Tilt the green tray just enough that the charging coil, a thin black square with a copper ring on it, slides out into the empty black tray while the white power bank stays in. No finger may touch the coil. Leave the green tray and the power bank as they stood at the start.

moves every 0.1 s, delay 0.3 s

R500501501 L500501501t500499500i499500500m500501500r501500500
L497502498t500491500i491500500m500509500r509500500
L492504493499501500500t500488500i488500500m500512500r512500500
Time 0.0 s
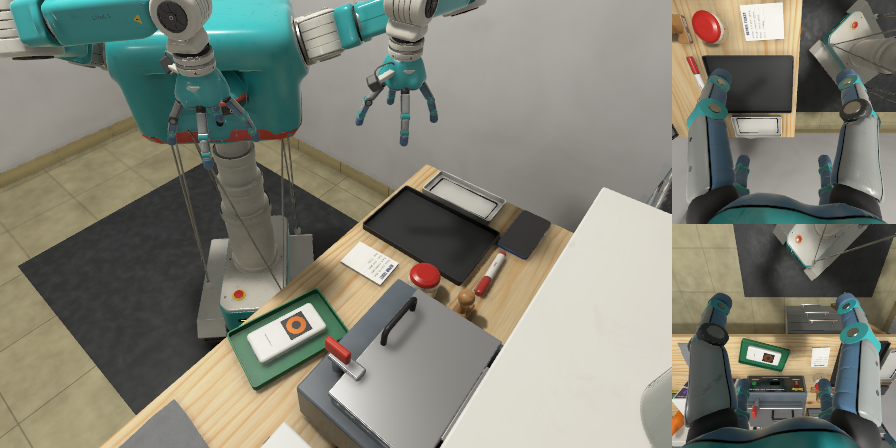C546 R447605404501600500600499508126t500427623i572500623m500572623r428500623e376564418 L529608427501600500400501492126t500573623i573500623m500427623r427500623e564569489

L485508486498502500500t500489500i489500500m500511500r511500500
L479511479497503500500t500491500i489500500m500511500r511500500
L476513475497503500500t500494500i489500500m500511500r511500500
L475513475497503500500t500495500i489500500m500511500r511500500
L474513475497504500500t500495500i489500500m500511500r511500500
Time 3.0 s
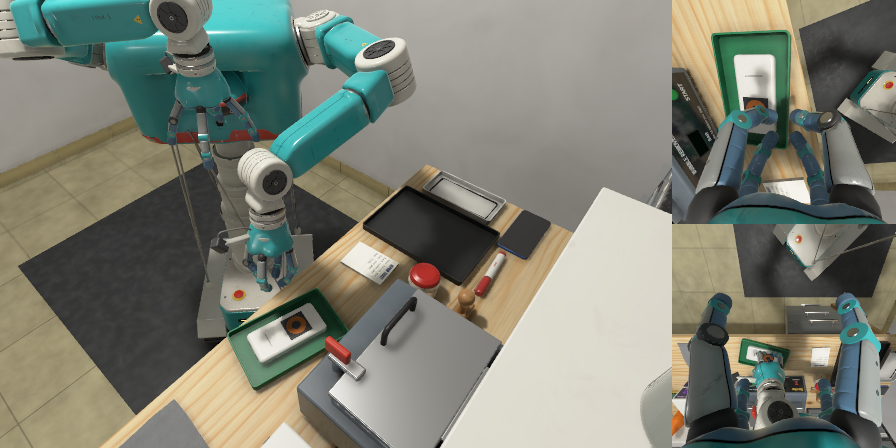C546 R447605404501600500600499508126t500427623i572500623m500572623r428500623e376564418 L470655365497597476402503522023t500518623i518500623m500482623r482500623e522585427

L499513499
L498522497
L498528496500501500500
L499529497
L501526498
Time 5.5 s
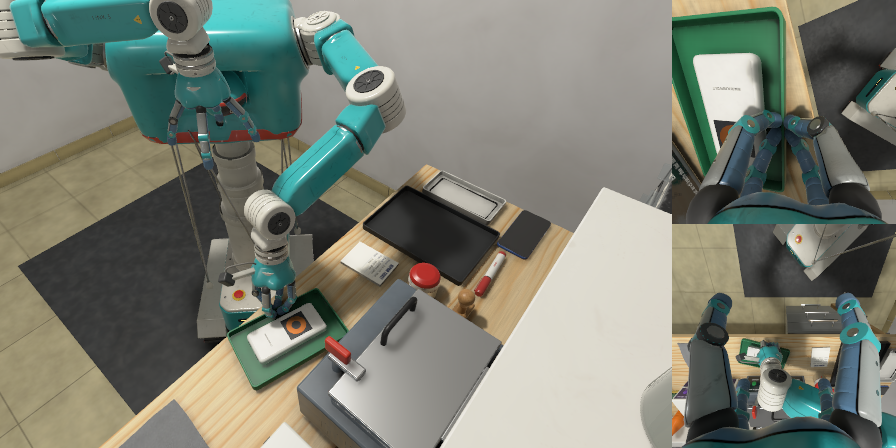C546 R447605404501600500600499508126t500427623i572500623m500572623r428500623e376564418 L469675362497597476403503524006t500508623i511500624m500489624r490500623e519598424

Lt500475482i465500472m500535473r532500471
Lt500475480i464500469m500535469r534500467
Lt500477481i466500470m500534470
Lr534500467
Lt500477482r533500469
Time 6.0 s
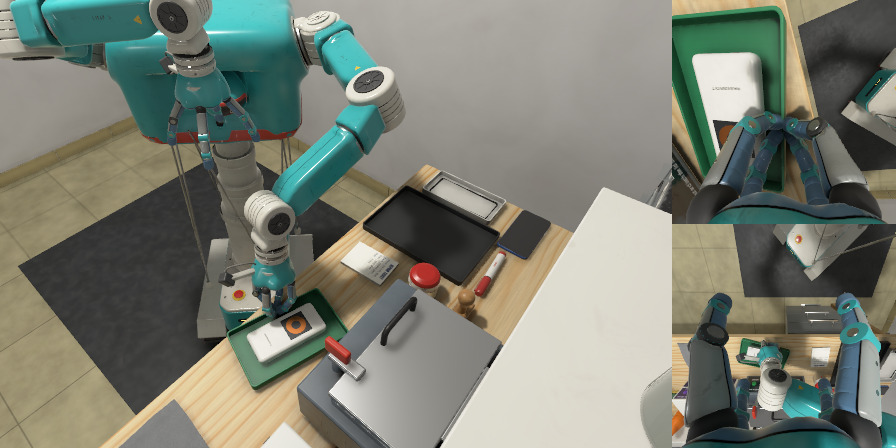C546 R447605404501600500600499508126t500427623i572500623m500572623r428500623e376564418 L469675363497597476403502524001t500506622i509500622m500492622r492500623e519598424

hold
hold
L499496501
L500492503
L503487509
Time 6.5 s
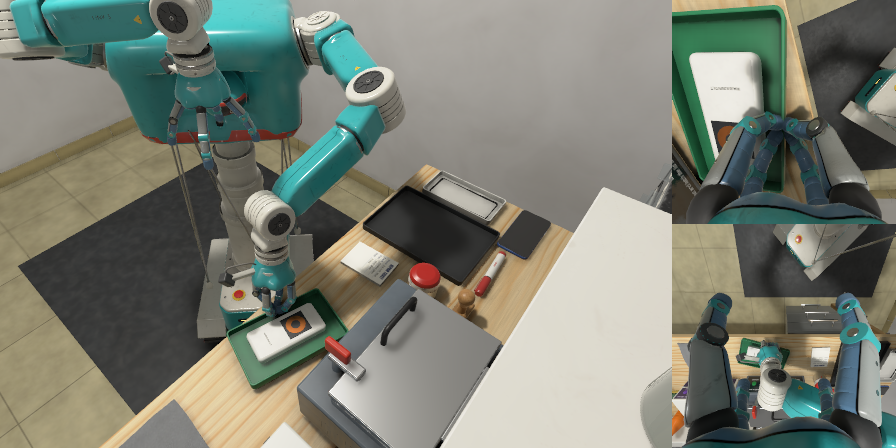C546 R447605404501600500600499508126t500427623i572500623m500572623r428500623e376564418 L469675363497597477403502524000t500506622i508500622m500492622r492500623e518598424

L507485516
L511486521500500500500
L514491524501500500500
L512495519m499534470
L507498513m499534470
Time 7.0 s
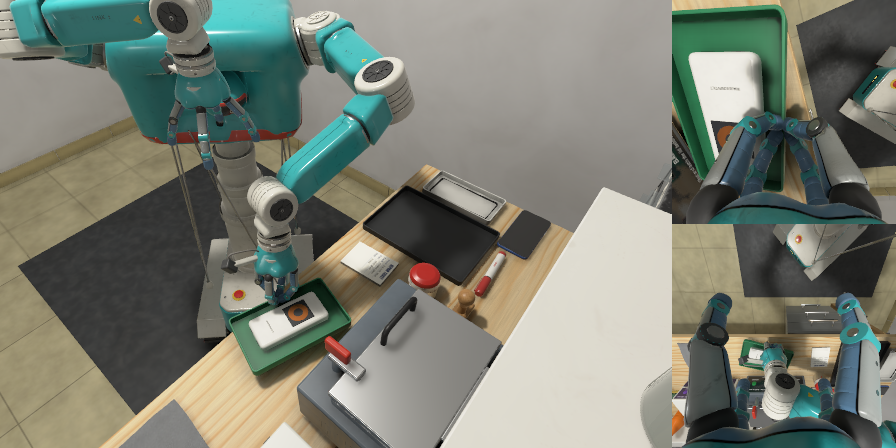C546 R447605404501600500600499508126t500427623i572500623m500572623r428500623e376564418 L471670367496597476403502524000t500506622i508500622m500492622r492500623e522594426

L503499507500500500500t499478482m499534469
Lt499478482m498534469
Lt499478482m498534469
Lt499478482m498534469
Lt499478482m498534469
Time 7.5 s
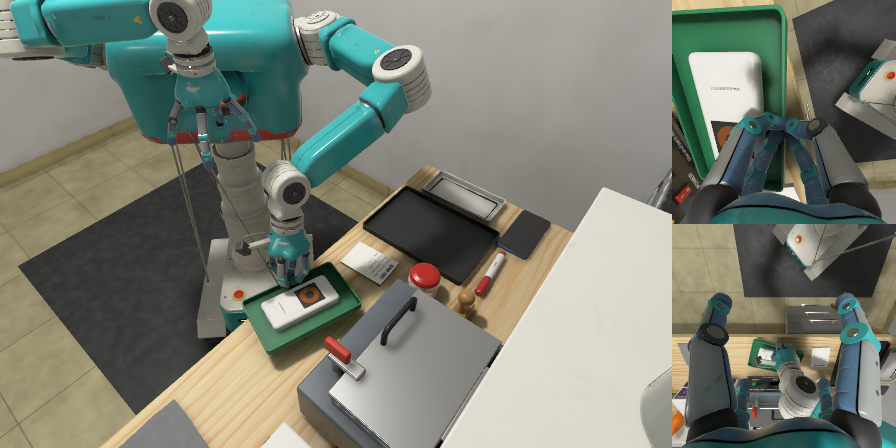C546 R447605404501600500600499508126t500427623i572500623m500572623r428500623e376564418 L476668375496597478403501524000t500506622i508500622m500492622r492500623e530590430

Lt499478482m498534469
L502500503t499478482m498534469
L506499508499499499500t499478483m498534469
L514499517499498499500t499478483m498534469e513492509
L522499527500497500500t499478483m498534469e523491516
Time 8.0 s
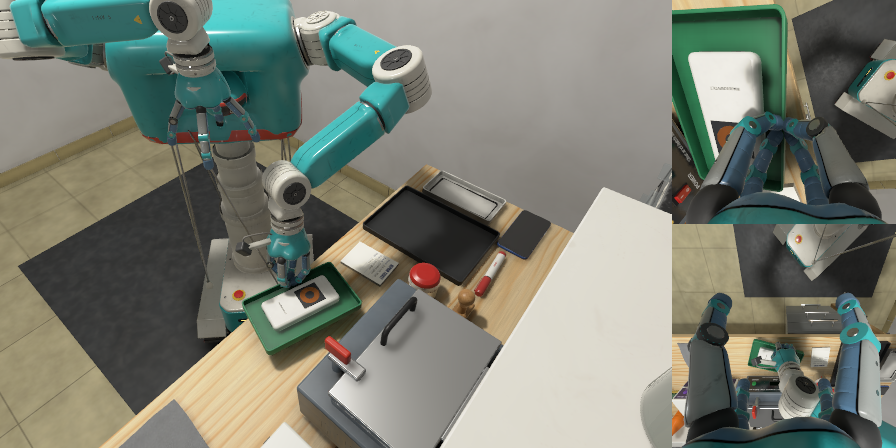C546 R447605404501600500600499508126t500427623i572500623m500572623r428500623e376564418 L476668375496597478403501524000t500506622i508500622m500492622r492500623e530590430

L528500534500497500500t499478483m498534469e530489523
L532500538500496500500t499478483m497534469
L534500540501496500500t499478483m497534469
L534500541501496500500t499478483m497534469
L534500541500496500500t499478483m497534469
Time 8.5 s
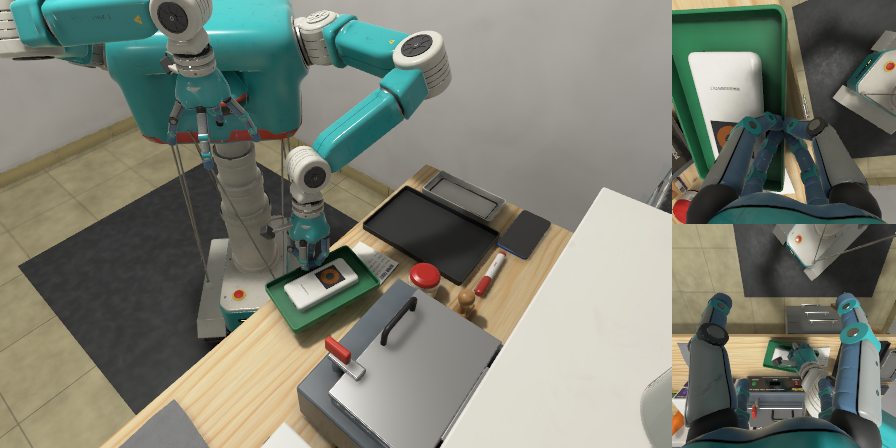C546 R447605404501600500600499508126t500427623i572500623m500572623r428500623e376564418 L487668388497598478402501519000t500506622i508500622m500492622r492500623e540587437

L535498540499496501500t499478483m497534469
L533497538498497502500t499478483m497534469
L530496533497498503500t499478483m497534469
L524495524496499504500t499478483m497534469
L517495516497500504500t498478483m497534469
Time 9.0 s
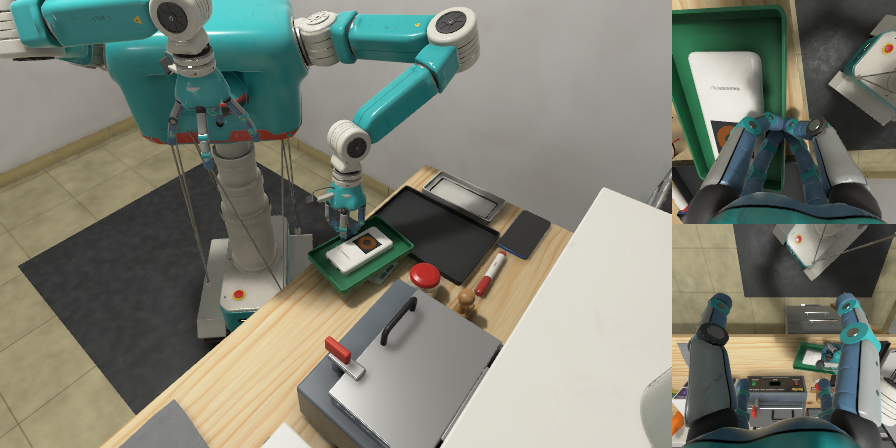C546 R447605404501600500600499508126t500427623i572500623m500572623r428500623e376564418 L506668409497597478401499512000t500506622i508500622m500492622r492500623e558583458

L509497508498500502500t498478483m497534469
L503499503t498478483i467500471m497534469
Lt498478483m497534468
Lt498478483m497534468
Lt498478483m497534468
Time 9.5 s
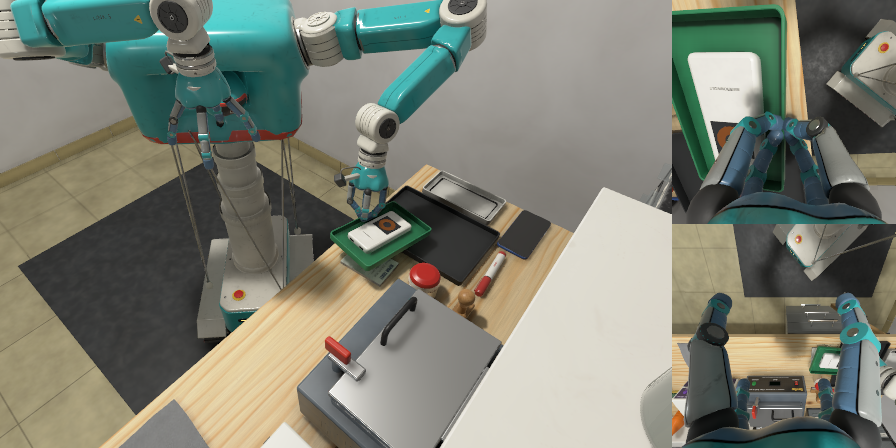C546 R447605404501600500600499508126t500427623i572500623m500572623r428500623e376564418 L515666419491596473401493510000t500506622i508500622m500492622r492500623e566581478

L501499501498500501500t498478483m497534468
L502498502496501505500t498478483m497534468
L502497503495501507500t498478483m497534468
L503497503494500507500t498478483m496534468
L503498503494500506500t498478483m496534468
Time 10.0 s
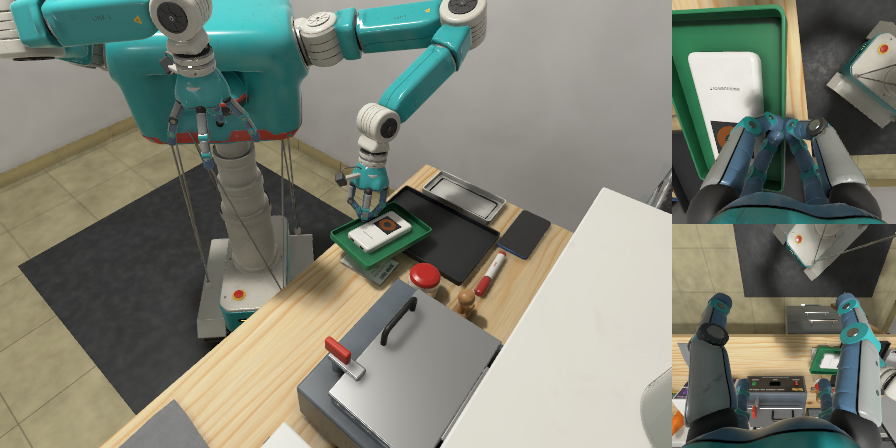C546 R447605404501600500600499508126t500427623i572500623m500572623r428500623e376564418 L515665419489595472401492511000t500506622i508500622m500492622r492500623e566581479

L503499503495500506500t498478483m496534468
L503499503495500505500t498478483m496534468
L503499502495500504500t498478484m496534468
L502499502496500503500t498478484m496534468
L501500502498500502500t498478484i468500472m496534468
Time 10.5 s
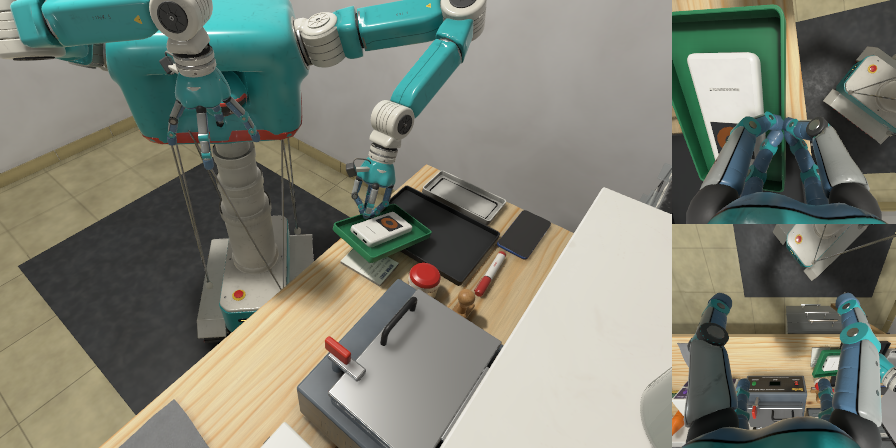C546 R447605404501600500600499508126t500427623i572500623m500572623r428500623e376564418 L516664420476590464403480512000t500506622i508500622m500492622r492500623e568581488

L501500502498500501500t498478483m496534468
L501499501498500501500t498478483m496534468
Lt498478483m496534468
L500499501t498478483m496534468
Lt498478483m496534468
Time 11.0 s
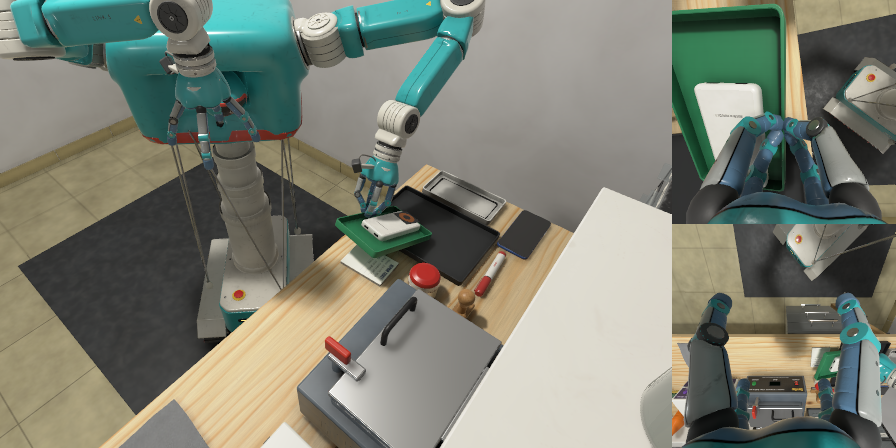C546 R447605404501600500600499508126t500427623i572500623m500572623r428500623e376564418 L517664420472587459404475514000t500506622i508500622m500492622r492500623e568581493

L500499501499500500500t498478483m496534468
Lt498478483m496534467
Lt498478483m496534467
Lt498478483m496534467
Lt498478484i468500473m496534468
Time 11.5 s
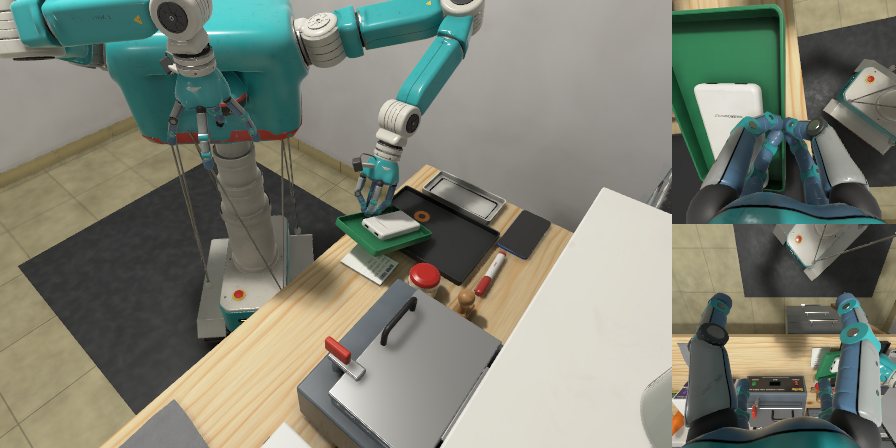C546 R447605404501600500600499508126t500427623i572500623m500572623r428500623e376564418 L517664420471586459404474514000t500506622i508500622m500492622r492500623e568580493

Lt498478484m496534468
L500500501t498478484m496534468
Lt498478483m496534468
Lt498478483m496534468
Lt498478483m495534468
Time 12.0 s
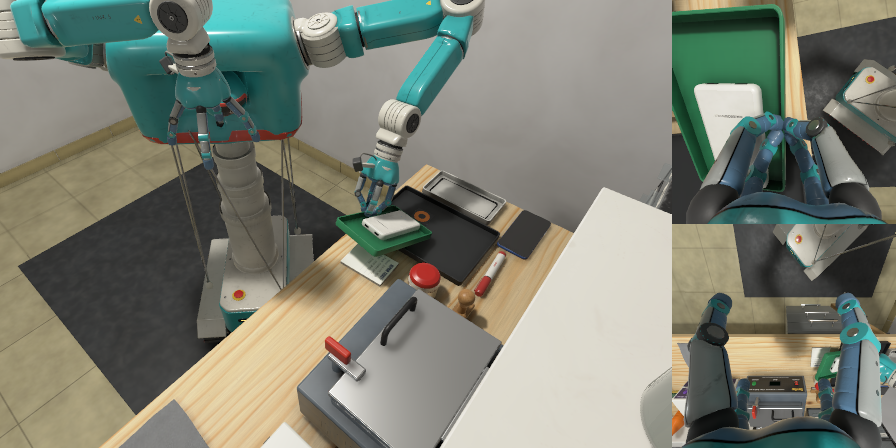C546 R447605404501600500600499508126t500427623i572500623m500572623r428500623e376564418 L517664420471586459404474514000t500506622i508500622m500492622r492500623e568580494

L500500501t498478483m495534467
L499500501501500499500t498478483m495534467
L496498497504500495500t498478483m495534467
L492495492507500490500t498478483m495534467
L487494488510500487500t498478483i469500473m495534467e493497460
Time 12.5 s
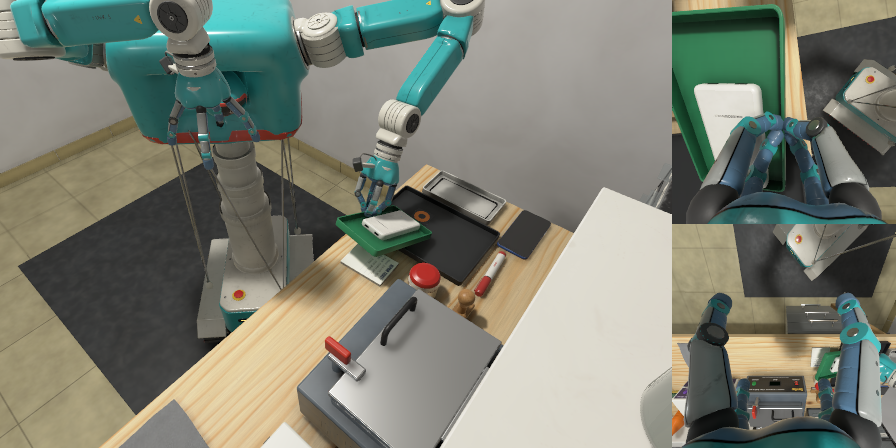C546 R447605404501600500600499508126t500427623i572500623m500572623r428500623e376564418 L517664420471586459404474514000t500506622i508500622m500492622r492500623e568580494

L483494484512500485500t498478483m495534467e487496447
L482494483512500485500t498478483m495534467e481496444
L482495483512500485500t498478484i469500474m495534468e476496445
L482495483512500485500t498478484m495534468e472497447
R499500501 L481496483512500485500t497478483m495534467e467497449
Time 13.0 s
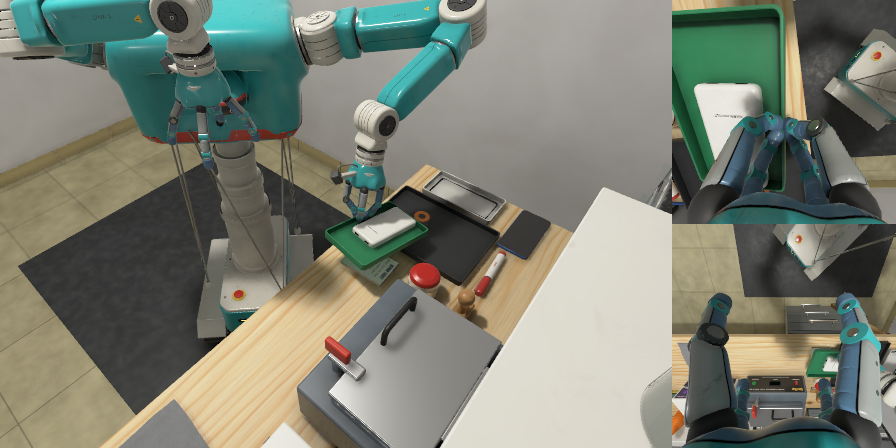C546 R447605404501600500600499508126t500427623i572500623m500572623r428500623e376564418 L511662415490596475401493511000t500506622i508500622m500492622r492500623e565580476

L481497484512500485500t497478483m495534467e462497452
L482498484510500487500t497478483m495535467r533500468e462498459
L485499486501500497500t497478483m495534467
L488500489491500508500t497478483m495534467r534500468
L491500490487500514500t497478483m495535467r533500469
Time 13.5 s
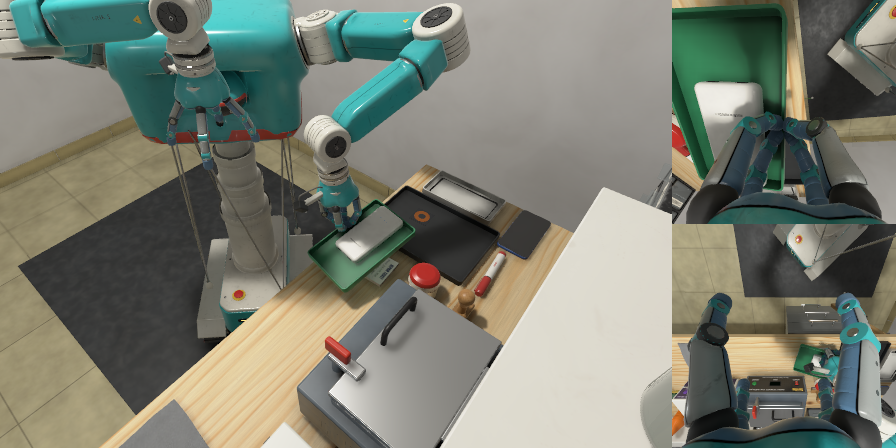C546 R447605404501600500600499508126t500427623i572500623m500572623r428500623e376564418 L502660405517598499402518512000t500506622i508500622m500492622r493500623e549578448

L491500490488500514500t497478483m495535467
L494499493492500508500t497478483m495534467
Lt497478483m495534467
Lt497478483i470500475m495534467r533500470
Lt497478483m495535467
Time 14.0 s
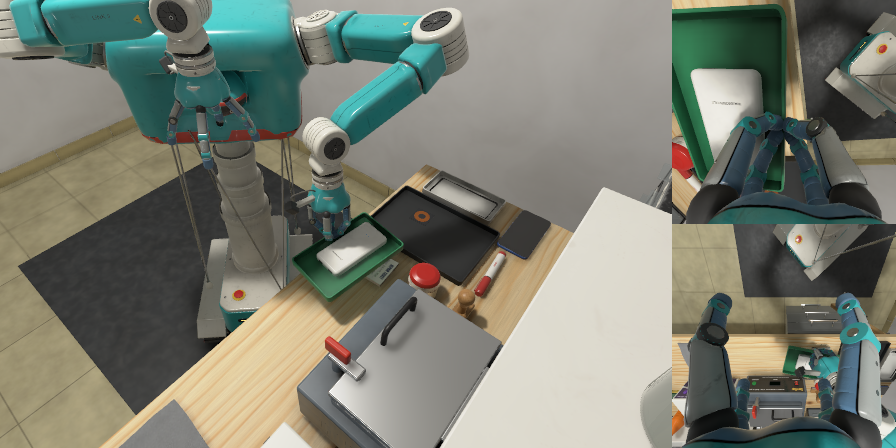C546 R447605404501600500600499508126t500427623i572500623m500572623r428500623e376564418 L496660399501599485401503510000t500506622i508500622m500492622r493500623e549580447

L499500500t497478483m495535467
L496501497t497478483m494535467
L491502492499501500500t497478483m494535467
L484503484499502500500t497478483m494535467
L478505476499503500500t497478483m494535467
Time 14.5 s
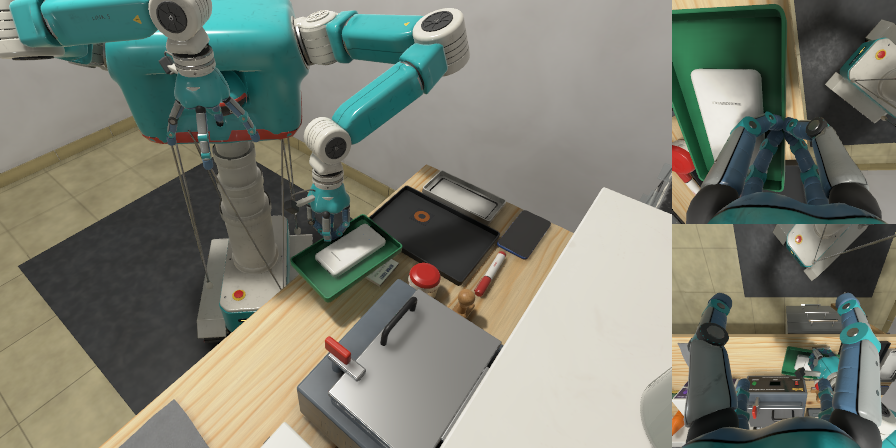C546 R447605404501600500600499508126t500427623i572500623m500572623r428500623e376564418 L495660398501599484401502510000t500506622i508500622m500492622r492500623e549580447

L471506469499504500500t497478483m494534467
L467507465498504500500t497478483m494535467
L466507465498503500500t497478483m494535467
L468507466498503500500t497478483m494535467
L472507468498504500500t497478484m494535467e464510480
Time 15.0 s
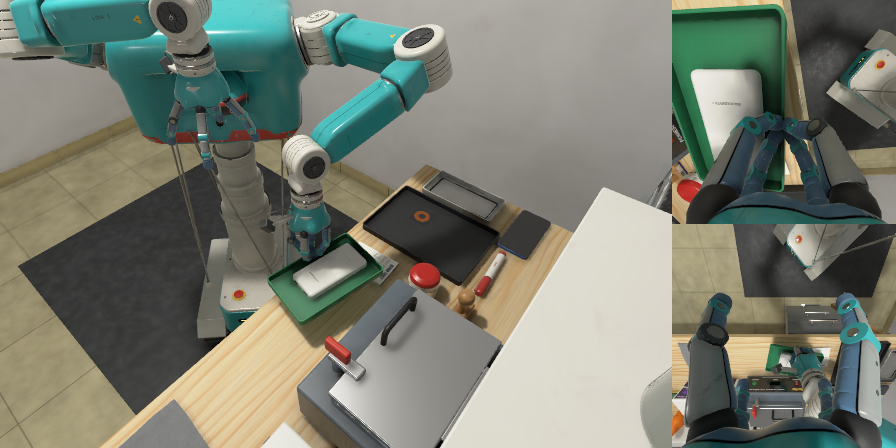C546 R447605404501600500600499508126t500427623i572500623m500572623r428500623e376564418 L484663385499599483401502516000t500506622i508500622m500492622r492500623e540584437

L477509472498503500500t497478484i470500476m494535467
L485511477498502500500t497478483m494535467
L493514482t497478483m494535467
L499515488t497478483m494535467
L502514494t497478483m494535467
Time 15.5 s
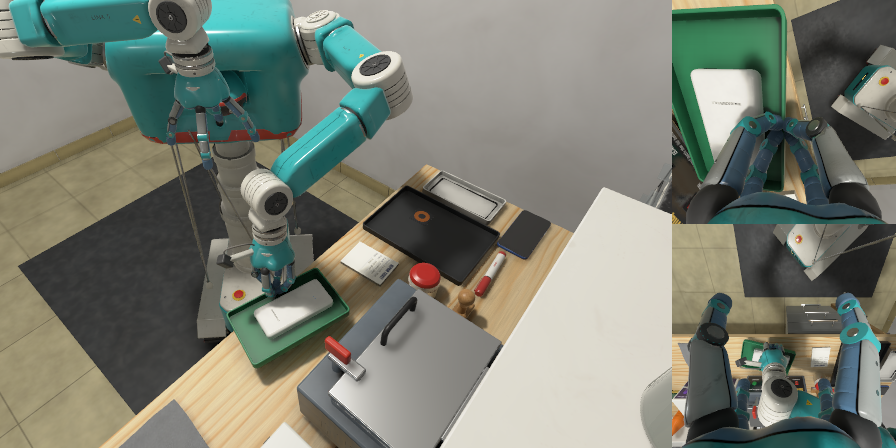C546 R447605404501600500600499508126t500427623i572500623m500572623r428500623e376564418 L468668367498598482402502521000t500506622i508500622m500492622r492500623e521591425

L502511498t497478483m494535467
L501507500t497478483m494535467
L500503500t497478483m494535467
Lt497478483i471500476m494535466
Lt497479483m494535466
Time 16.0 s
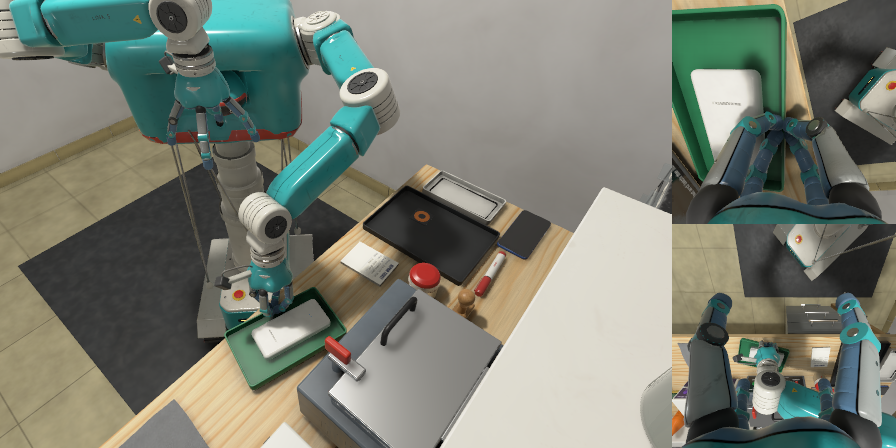C546 R447605404501600500600499508126t500427623i572500623m500572623r428500623e376564418 L468675362497598481402501522000t500506622i508500622m500492622r492500623e516598423

Lt497479483m494535466
L500500501500500500500t498483488i477500483m497530475r526500479
Lt499494497i491500496m497511494r510500495
Lt500501500i501500500m500499500r499500500
Lt500502500i502500500m500498500r498500500
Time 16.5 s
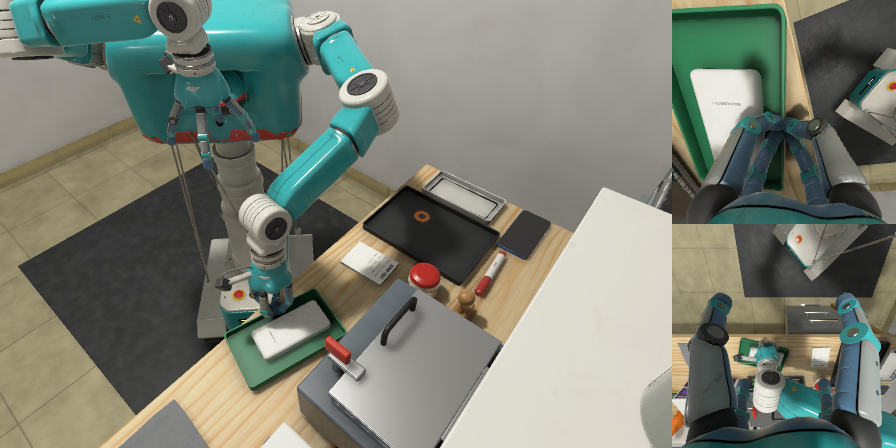C546 R447605404501600500600499508126t500427623i572500623m500572623r428500623e376564418 L468675362497598481402501522000t500506622i508500622m500492622r493500623e516598423

Lt500503499i503500499m500497499r497500499
Lt500504499i503500499m500497499r496500499
Lt500506500i505500500m500495500r494500500
Lt500507501i506500501m500494501
Lt500504501i503500501m500496501
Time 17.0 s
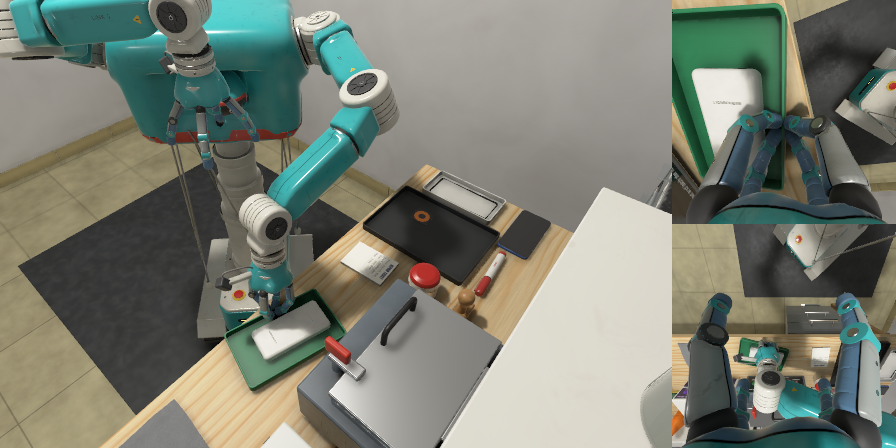C546 R447605404501600500600499508126t500427623i572500623m500572623r428500623e376564418 L468675362497598481402501522007t500509622i512500622m500489622r490500623e516598423

Lm500499501
hold
Li499500500
hold
L500500501t500505500i504500500m500496500r495500500
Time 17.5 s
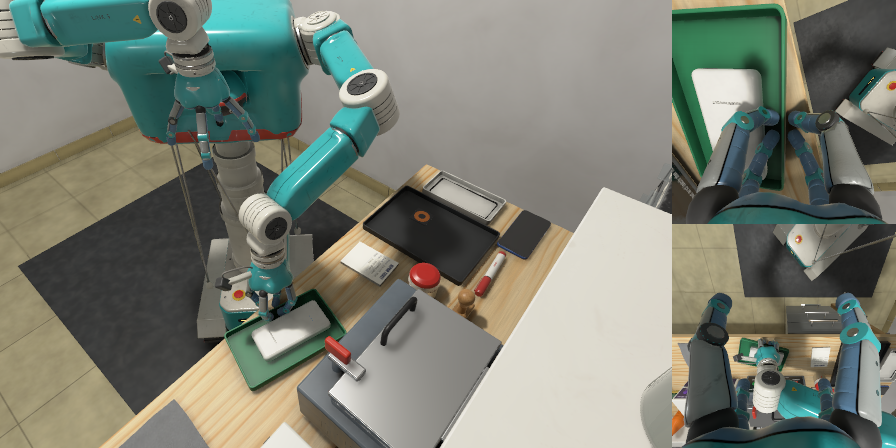C546 R447605404501600500600499508126t500427623i572500623m500572623r428500623e376564418 L468675362497598481402501522019t500516623i516500623m500484623r484500623e516598423

L499495502t500513500i513500500m500487500r487500500
L499488503t500521500i521500500m500479500r479500500
L500476506t500525500i527500500m500473500r474500500
L503467511t500527500i529500500m500471500r471500500
L512464517t500527500i530500500m500470500r470500500
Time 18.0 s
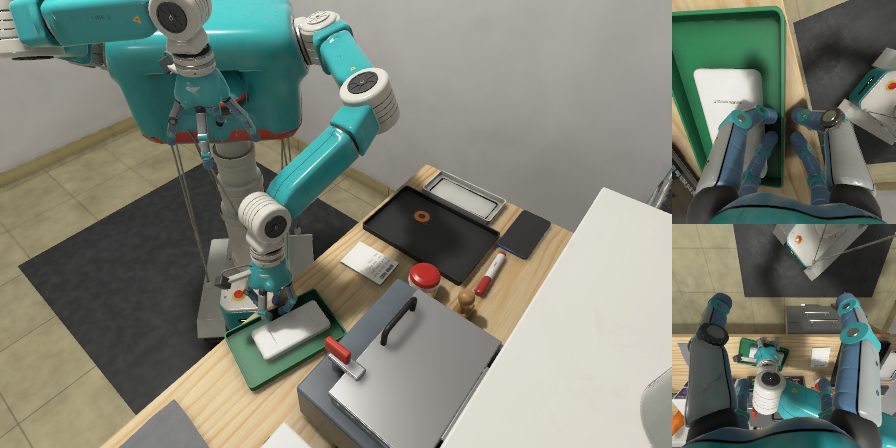C546 R447605404501600500600499508126t500427623i572500623m500572623r428500623e376564418 L468674362497598481402501522032t500523623i522500623m500478623r478500623e516598423

L520465522t500528500i529500499m500470499r470500499
L524466524t500521500i523500499m500477499r477500499
L526467525
L526470525t500505499
L524473522i501500500m500499500r499500500
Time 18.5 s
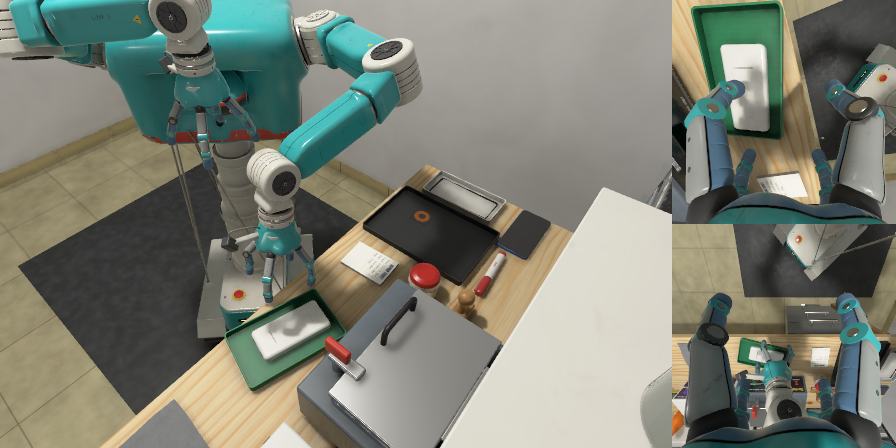C546 R447605404501600500600499508126t500427623i572500623m500572623r428500623e376564418 L474656370497598481402502522115t500565624i563500624m500436624r436500624e525586428

L517480517e516485517
L510487510
L505495505
hold
L500500501
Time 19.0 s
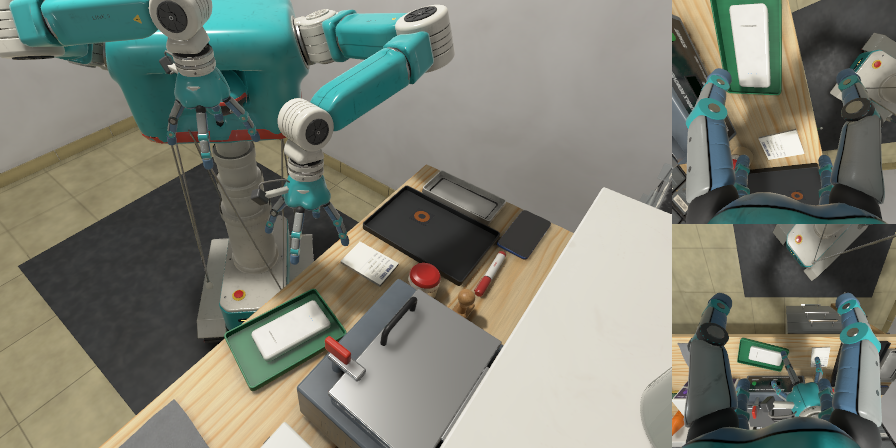C546 R447605404501600500600499508126t500427623i572500623m500572623r428500623e376564418 L486641382497598481402502522126t500573623i573500623m500427623r427500623e540576440

hold
hold
hold
hold
hold
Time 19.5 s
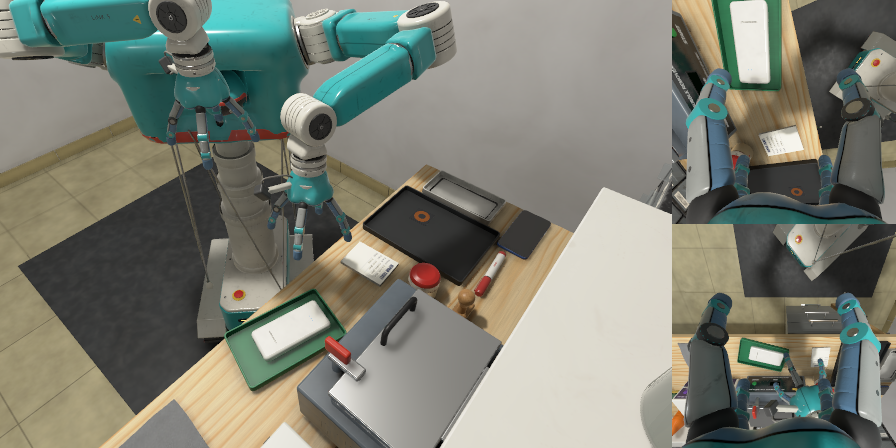C546 R447605404501600500600499508126t500427623i572500623m500572623r428500623e376564418 L487640382497598481402501522126t500573623i573500623m500427623r427500623e541575441

hold
hold
hold
hold
hold
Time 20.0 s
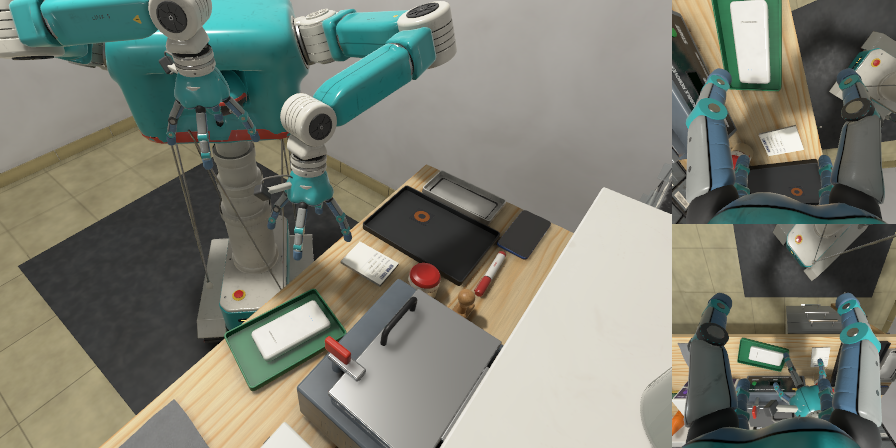C546 R447605404501600500600499508126t500427623i572500623m500572623r428500623e376564418 L487640382497598481402502522126t500573623i573500623m500427623r427500623e541575441

hold
hold
hold
hold
hold
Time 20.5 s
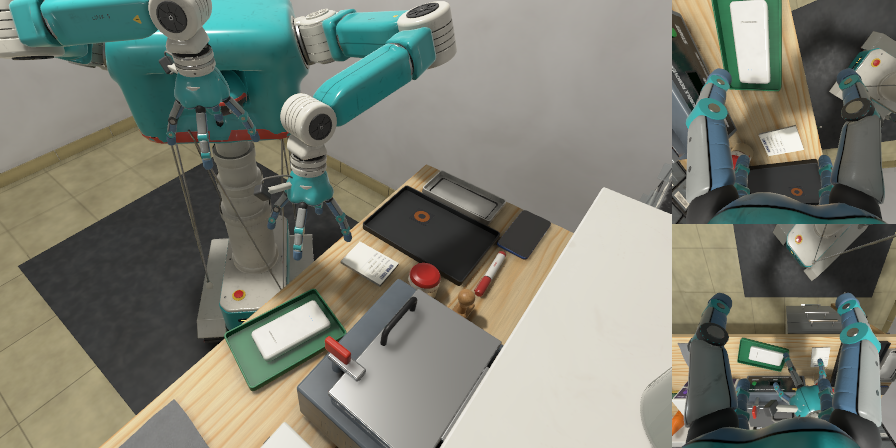C546 R447605404501600500600499508126t500427623i572500623m500572623r428500623e376564418 L487640382497598481402502522126t500573623i573500623m500427623r427500623e541575441

hold
hold
hold
hold
hold
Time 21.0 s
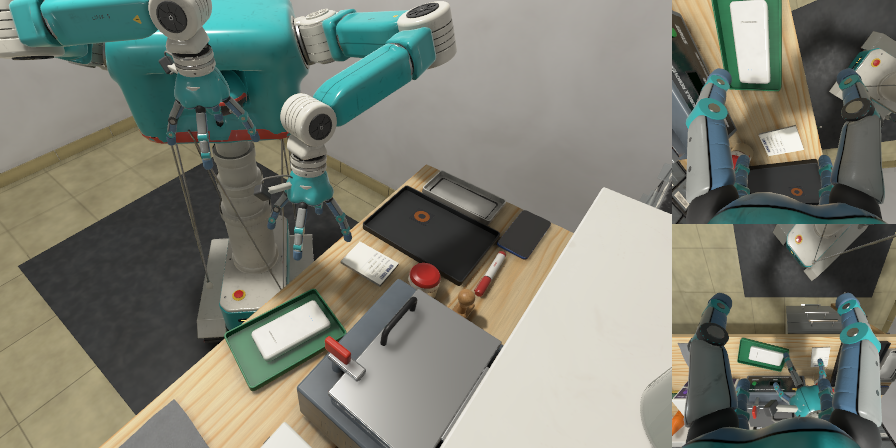C546 R447605404501600500600499508126t500427623i572500623m500572623r428500623e376564418 L487640382497598481402502522126t500573623i573500623m500427623r427500623e541575441

done
